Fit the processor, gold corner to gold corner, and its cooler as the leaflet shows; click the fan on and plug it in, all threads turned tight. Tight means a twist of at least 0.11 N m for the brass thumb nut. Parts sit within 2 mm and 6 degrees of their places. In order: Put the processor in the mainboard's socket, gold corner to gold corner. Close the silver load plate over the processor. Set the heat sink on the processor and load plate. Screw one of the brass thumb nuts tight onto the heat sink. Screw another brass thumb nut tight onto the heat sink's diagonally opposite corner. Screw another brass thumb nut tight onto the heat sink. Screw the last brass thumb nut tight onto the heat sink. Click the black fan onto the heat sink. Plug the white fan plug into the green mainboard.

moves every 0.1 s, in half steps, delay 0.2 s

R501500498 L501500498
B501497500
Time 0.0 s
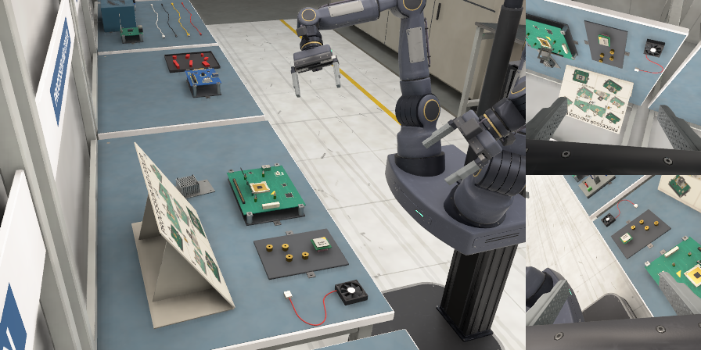C531 R541639606510565424406532515110e611587660 L600644510426567502521527406110e680594576

B503488501
B507475502
B511463502
B513454503
B515446504
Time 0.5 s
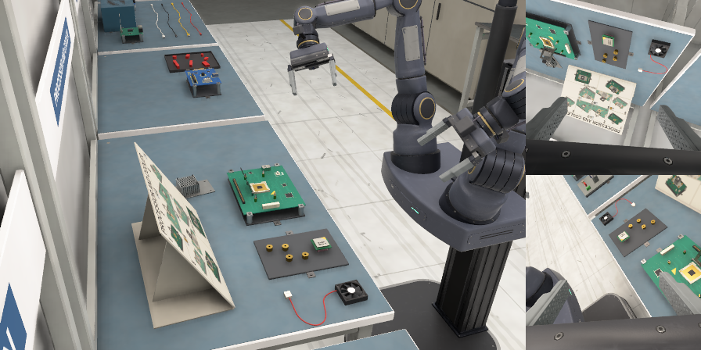C531 R537638611510565425406531514110e608587665 L596644515426567502522527406110e677594581

R500498503 B516442504
L500498503 B517441503
B517440504
B516444504
B515448503
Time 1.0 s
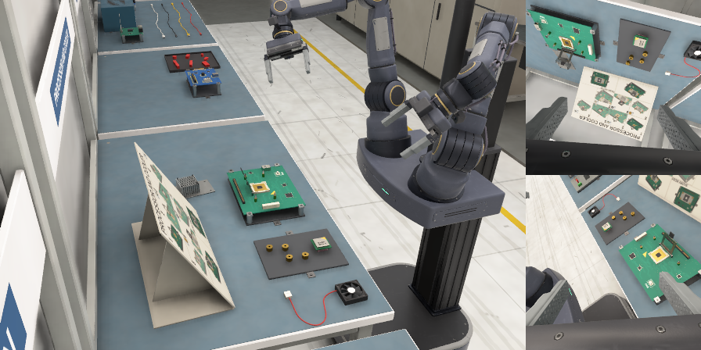C531 R519638637511565425406532513110e590587690 L579644542426567501523527407110e660594607

B513455503
B509467502
B506478501
B503490501
hold
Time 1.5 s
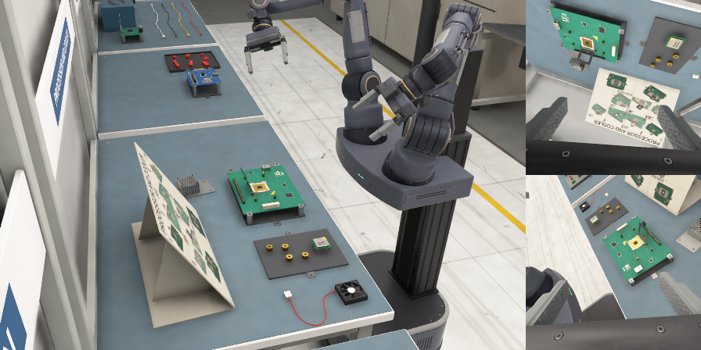C531 R504639657512564425406532512110e574587712 L566644562426567500524527407110e645594630

hold
hold
hold
hold
hold
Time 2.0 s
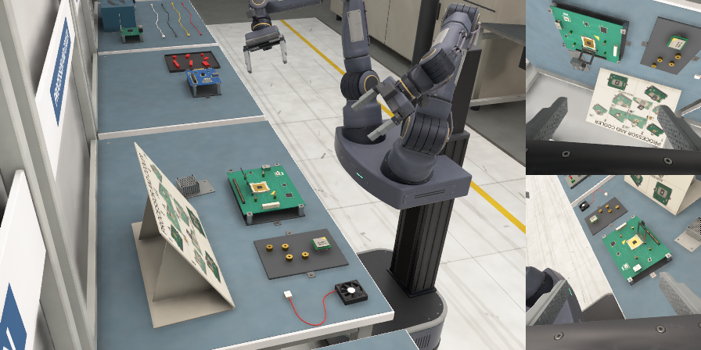C531 R504638657512565425406532512110e573587714 L566644563426567500524527407110e644594632

hold
L500504497493506499460
L497510495484514497460
L494518489471528493460
L490526484461540490500
L487534478448554486460
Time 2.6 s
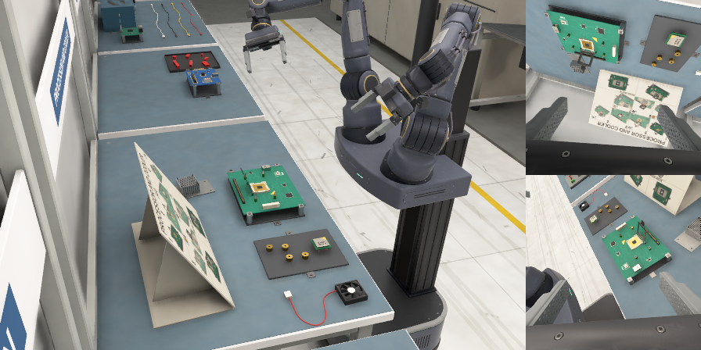C531 R504639657512565425406532512110e572587714 L565645562427568500520521404110e645594631

L483540474438566486460
L480542472437572484500
L480542469437576484500
L480542469439578484500
L480542472441580483500
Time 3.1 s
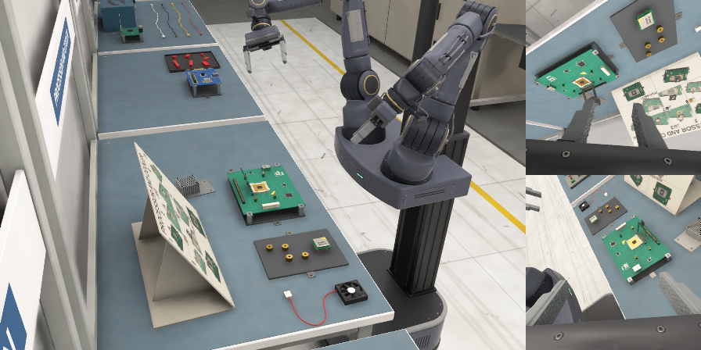C531 R504638657512565425406532512110e572587714 L561655556436577501466473410041e648589612

L480540472444582482500
L481540470448584484500
L480540469451586483500
L478540470454588483500
L478540470455590484500
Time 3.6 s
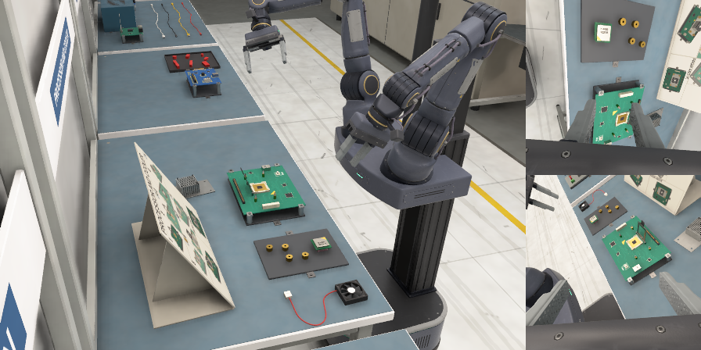C531 R504639657512565425406532512110e572587714 L554666548450587500415451483041e643585589

L481540470458590484500
L483540471462592483500
L483542471465594482500
L483542474469594484500
L483544474471596485500
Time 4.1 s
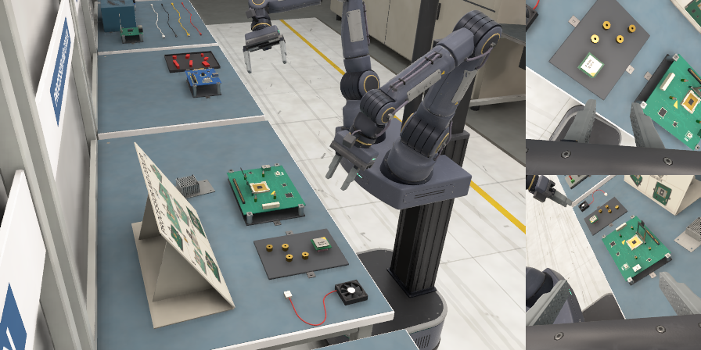C531 R504639657512565425406532512110e573587714 L548678540465594500434475571041e631587569

L484544476474598485500
L486546477478598483500e455530442
L487546478480598483500
L489548479483600483500
L492550485486598485500
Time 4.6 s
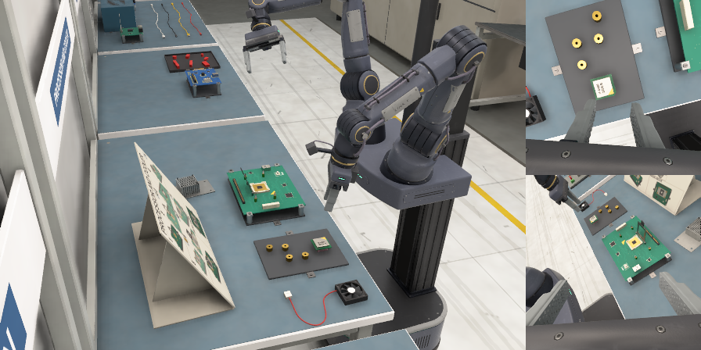C531 R504639657512565425406532512110e573587714 L543690533481598501517503599041e618593554

L495550488491594486500
L498542493493582486500
L500534497496566489500
L501524498498544493500
L503516500500522497500
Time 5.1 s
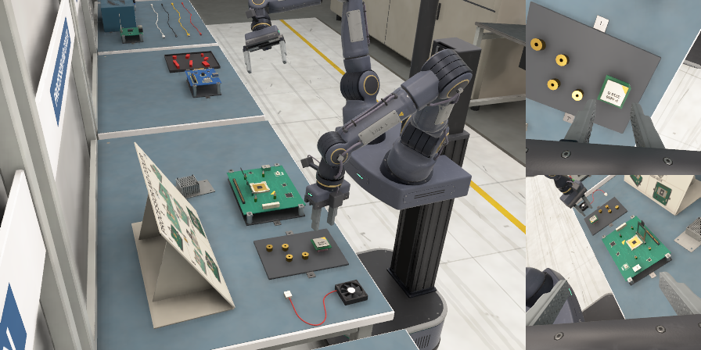C531 R504639657512565425406532512110e573587714 L541704528496600500588503548041e607602541

L503508503498510499500
L502502501500502500500
L502498501
hold
hold
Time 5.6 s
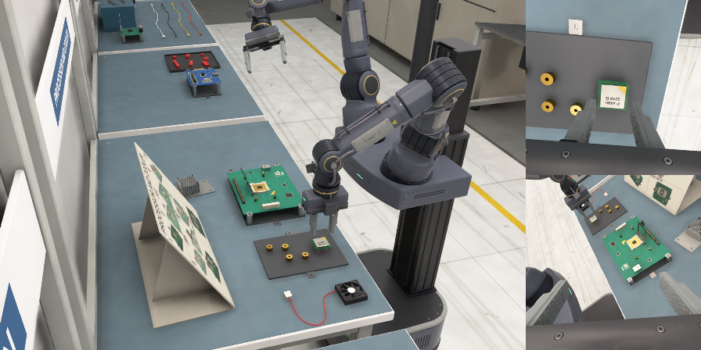C531 R504639657512565425406532512110e573587714 L541708528500600500596500527041e605605539

hold
hold
L503496503
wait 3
L500508500
L500518500
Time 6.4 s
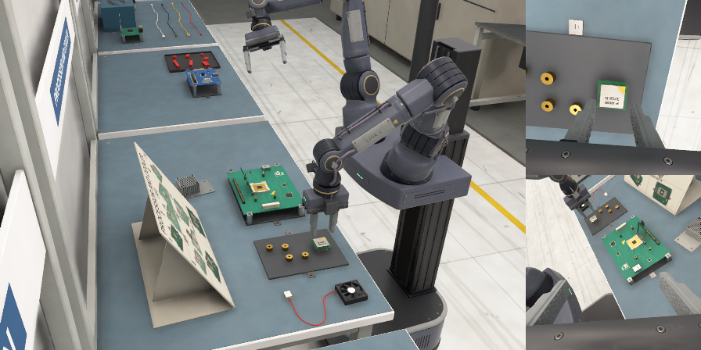C531 R504639657512565425406532512110e573587714 L541708528500600500596500527041e605605539

L500530500
L499538502498502499500
L502534501
L502522501
L503510500
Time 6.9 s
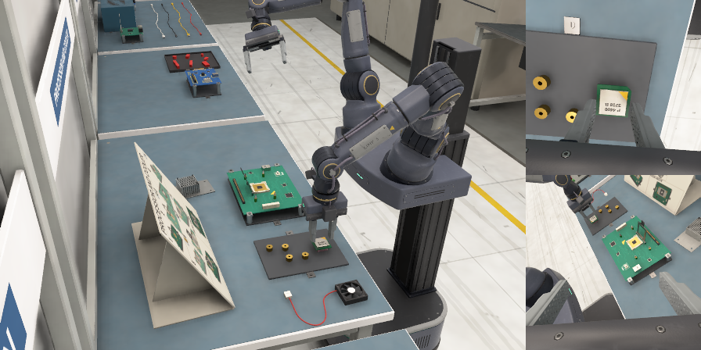C531 R504639657512565425406532512110e573587714 L541714528500600500596500527041e602608537

hold
hold
L502500501500498500460
hold
hold
hold
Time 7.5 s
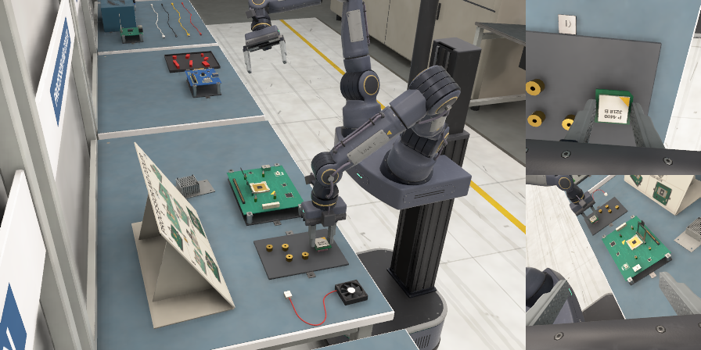C531 R504639657512565425406532512110e573587714 L541717528500600500596500527041e601609536

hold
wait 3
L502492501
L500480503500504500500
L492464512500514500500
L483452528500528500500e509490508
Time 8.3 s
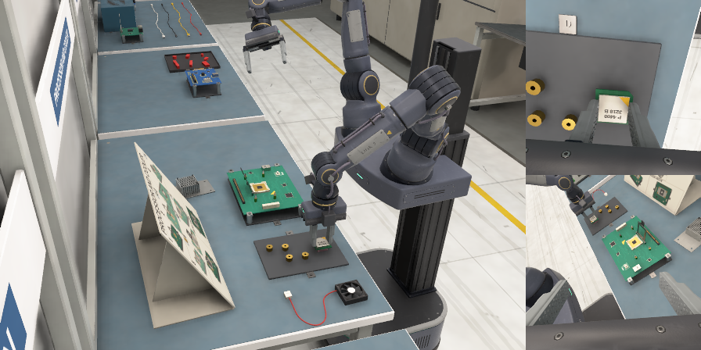C531 R504639657512565425406532512110e573587714 L541717528500600500596500527035e601609536

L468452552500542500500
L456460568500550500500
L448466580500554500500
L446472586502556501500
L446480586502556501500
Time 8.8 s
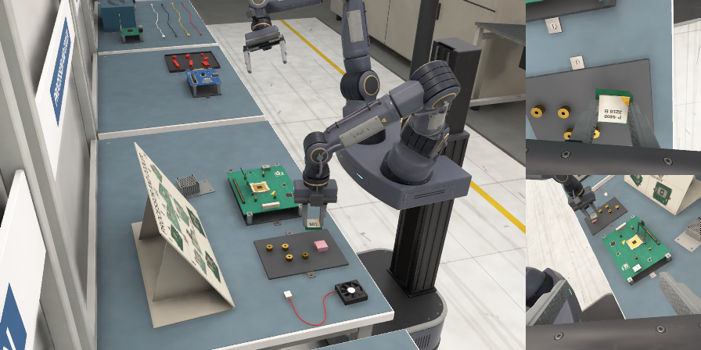C531 R504638657512565425406532512110e573587714 L534706538500600500600500498035e600607539

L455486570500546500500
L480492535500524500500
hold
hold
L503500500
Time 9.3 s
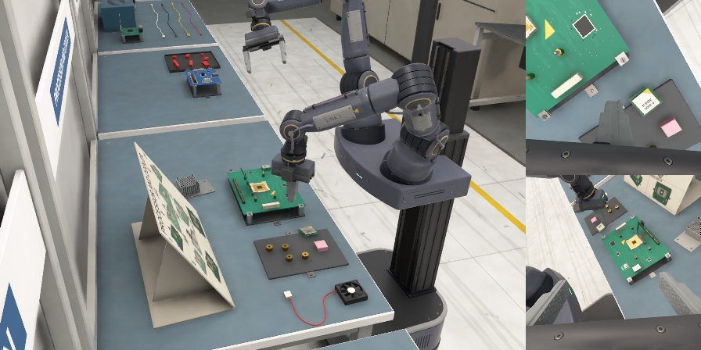C531 R504639657512565425406532512110e573587714 L521701557501600500590499456000e590609541

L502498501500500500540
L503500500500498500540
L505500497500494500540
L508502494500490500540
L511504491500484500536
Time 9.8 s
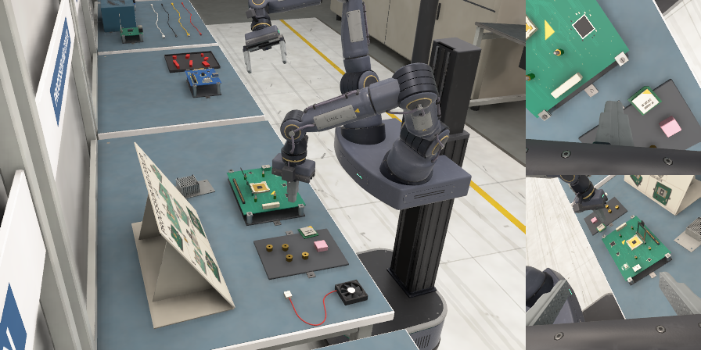C531 R504639657512565425406532512110e573587714 L522702556500600500590500457000e591609541

L515506486500476500500
L520506483500472500500
L523504480500468500500
L523502480499466502500
L523504480499468502500
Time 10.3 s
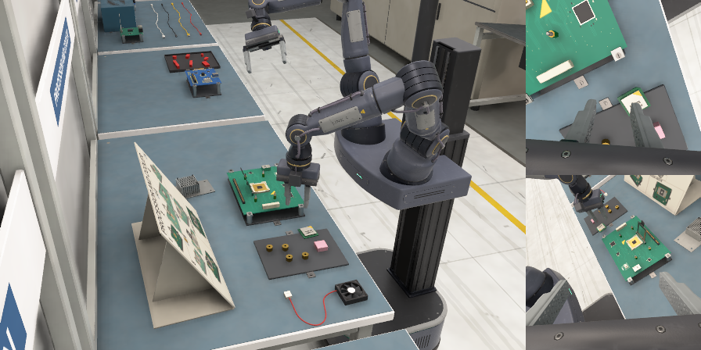C531 R504639657512565425406532512110e573587714 L526703553501600500597499477041e593608541

L523506480500468500500
L521510482500466500500
L520514483500466500500
L515518486500468500500
L511522491500468500500
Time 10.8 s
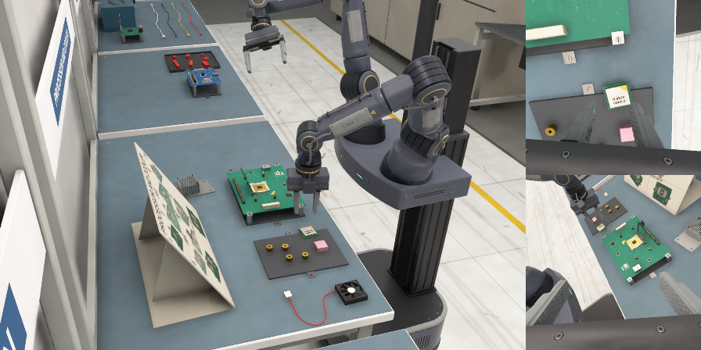C531 R504639657512565425406532512110e573587714 L531705547500600500600500509041e597605542

L507522495500472500500
L504520498500478500500
L503516500500484500500
L502510501500492500500
L502506501499496502500
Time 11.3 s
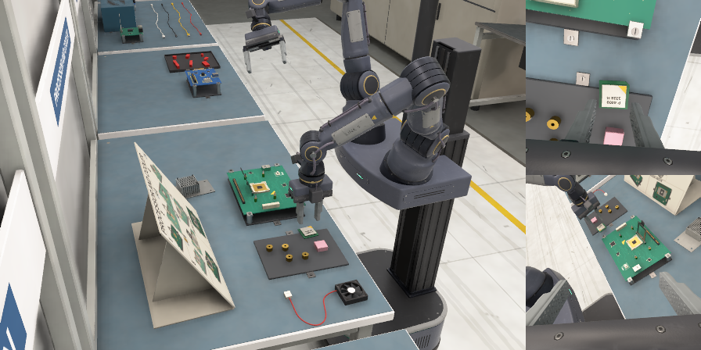C531 R504639657512565425406532512110e573587714 L533711545500600500594500534041e596606541

hold
L503498500500500500500
hold
hold
L502504501
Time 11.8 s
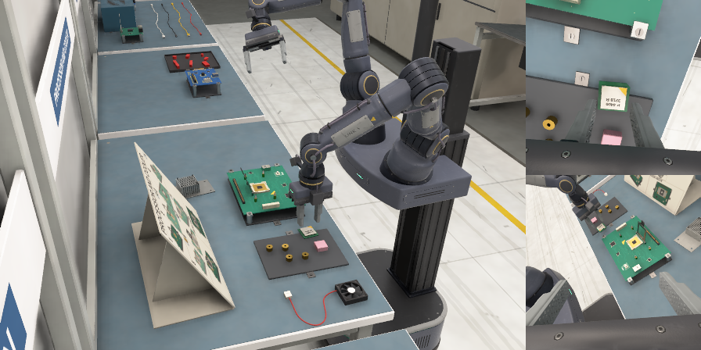C531 R504639657512565425406532512110e573587714 L533713545500600500593500537041e595606541

L502512501
L502522501
L502534501
L502532501
L503522500
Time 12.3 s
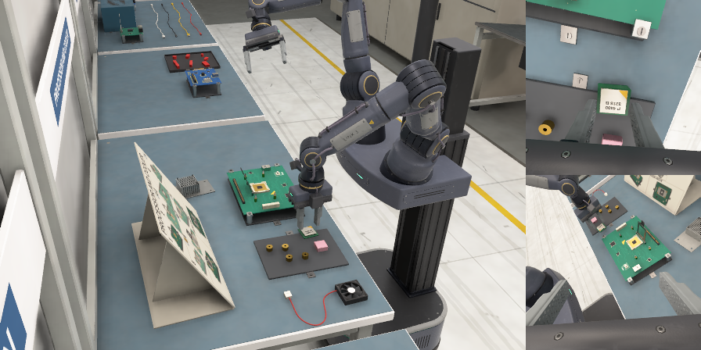C531 R504639657512565425406532512110e573587714 L533716545500600500593500537041e594607541

L503512500
hold
L502500501500500500460
hold
hold
hold
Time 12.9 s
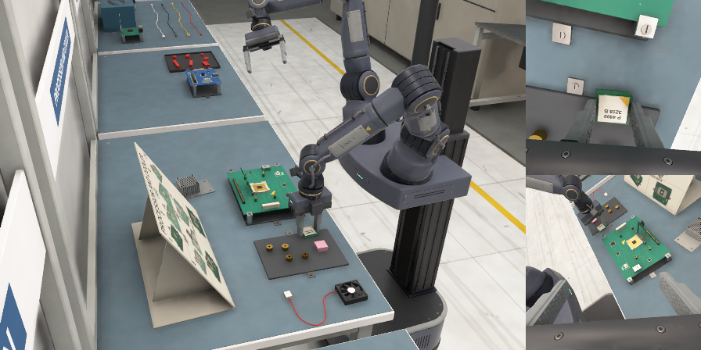C531 R504639657512565425406532512110e573587714 L533721545500600500593500537041e591610539

hold
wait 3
L500488500
L500476503500504500500
L491458513500522500500
L481448528500544500500
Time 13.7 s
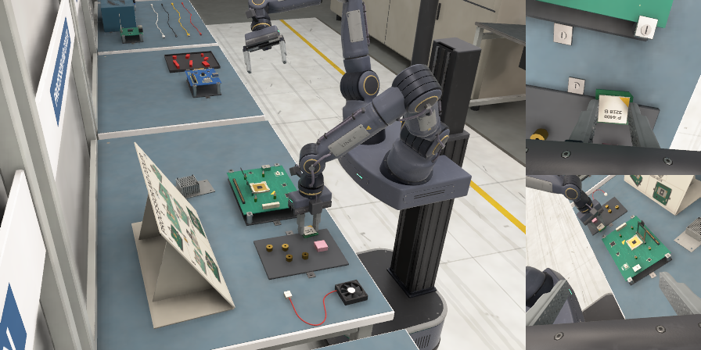C531 R504639657512565425406532512110e573587714 L533719545500600500593500536035e592610539

L464444551500562500500
L449448570500574500500e472508505
L440458583500580500500e456518504
L439466585500580500500
L438472586500582500500
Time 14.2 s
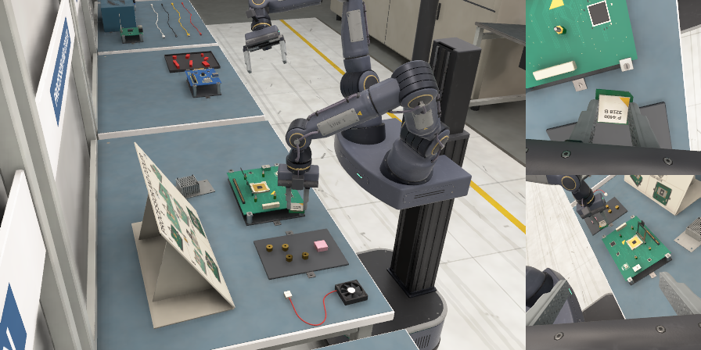C531 R504638657512565425406532512110e573587714 L524706558500600500599500485035e591608542

L436478588502580501500
L435488589502580501500
L439498585500578500500
L448512571500570500500
L462522552502556501500
